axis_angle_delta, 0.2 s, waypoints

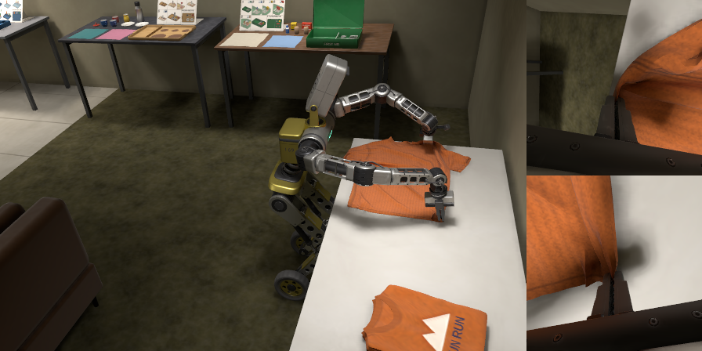R 635 -269 810, 20 0 -98, 98 0 20, 3. L 568 338 818, 5 56 -83, 0 -83 -56, 2. Base. Camera 477 -1894 2133, -29 77 -57, 95 30 -9

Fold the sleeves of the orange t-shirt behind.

right position: 0.4 -0.2 0.1; rotation: -0.19 0.98 -0.06 0.2; gripper: 0.1
left position: 0.0 0.6 -0.1; rotation: -0.78 0.51 0.37 0.1; gripper: 0.0
